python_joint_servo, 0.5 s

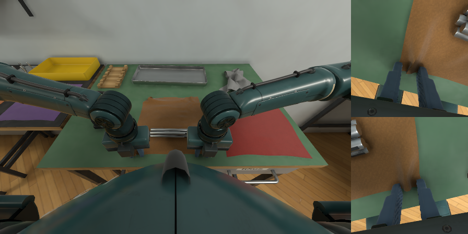R joints 94 33 -102 135 85 -81 104, 281 -88 833, 0 0 -100, -4 -100 0, 23. L joints 101 41 -110 138 86 -76 102, 280 128 833, 0 1 -100, 10 -100 -1, 23. Torso joints 303. Base. Head 0 50. Camera 106 0 1226, 64 0 -77, 0 -100 0
right.servo_j([1.638, 0.574, -1.782, 2.348, 1.484, -1.409, 1.821])
right.gripper.move(0.023)
left.servo_j([1.762, 0.714, -1.918, 2.416, 1.498, -1.323, 1.783])
left.gripper.move(0.023)
torso.move(0.303)
base.move(0.000, 0.000, 0.000)
head.move(0.001, 0.872)

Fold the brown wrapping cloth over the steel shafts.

right.servo_j([1.631, 0.545, -1.781, 2.326, 1.492, -1.413, 1.826])
right.gripper.move(0.011)
left.servo_j([1.752, 0.685, -1.916, 2.400, 1.499, -1.326, 1.794])
left.gripper.move(0.011)
head.move(0.003, 0.872)
